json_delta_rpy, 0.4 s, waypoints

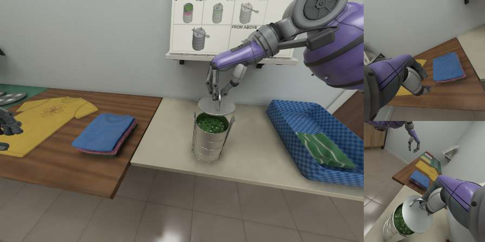R 439 -215 1066, 5 14 -99, 48 86 15, 0, tips 15 39 123, 20 48 125, 4 46 124, -13 49 121. L 468 274 1041, 14 -1 -99, -99 9 -14, 24, tips 15 -27 125, 21 -66 125, 4 -66 125, -12 -67 121. Base. Head -19 42. Camera 186 -27 1240, 70 -24 -67, -32 -95 0

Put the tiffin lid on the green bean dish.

{"right": {"position": {"x": -14.2, "y": 1.3, "z": -9.9}, "rotation": {"roll": 0.2, "pitch": 0.4, "yaw": 0.4}, "thumb": {"thumb_x": 1.9, "thumb_y": 9.5, "thumb_z": -3.0}, "index": {"index_x": 0.1, "index_y": -8.5, "index_z": -3.5}, "middle": {"middle_x": 0.2, "middle_y": -1.6, "middle_z": -0.8}, "ring": {"ring_x": 0.2, "ring_y": 0.2, "ring_z": 0.4}}, "left": {"position": {"x": 0.2, "y": -0.7, "z": 0.2}, "thumb": {"thumb_x": 0.1, "thumb_y": 0.1, "thumb_z": 0.0}, "middle": {"middle_x": 0.1, "middle_y": 0.0, "middle_z": -0.2}, "ring": {"ring_x": 0.0, "ring_y": -0.1, "ring_z": 0.0}}, "base": {"forward": 0.1, "left": 0.0, "turn_left": 0.0}, "head": {"pan": 0.2, "tilt": 0.0}}
